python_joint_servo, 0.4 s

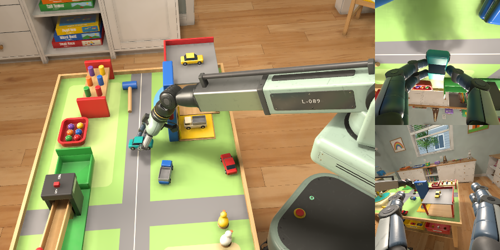R joints 32 87 97 83 -92 5, 609 -238 1045, 50 86 -12, 85 -52 -13, 126, tips 0 -75 146, 12 74 147, -12 74 147. L joints 19 70 177 -13 -42 -62, 680 419 684, 40 29 -87, -62 78 -3, 33, tips 0 25 145, 12 -26 146, -12 -24 146. Torso joints 592. Camera -73 957 1681, 49 -50 -71, -74 -67 -4
right.servo_j([0.566, 1.522, 0.097, 1.446, -1.599, 0.082])
right.gripper.move(0.126)
right.move_thumb(0.000, -0.075, 0.146)
right.move_index(0.012, 0.074, 0.147)
right.move_middle(-0.012, 0.074, 0.147)
left.servo_j([0.323, 1.219, 0.177, -0.224, -0.729, -1.082])
left.gripper.move(0.033)
left.move_thumb(0.000, 0.025, 0.145)
left.move_index(0.012, -0.026, 0.146)
left.move_middle(-0.012, -0.024, 0.146)
torso.move(0.592)

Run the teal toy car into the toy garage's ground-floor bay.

left.servo_j([0.369, 1.203, 0.085, -0.236, -0.712, -1.058])
left.gripper.move(0.019)
left.move_thumb(0.000, 0.008, 0.139)
left.move_index(0.012, -0.010, 0.142)
left.move_middle(-0.012, -0.012, 0.142)
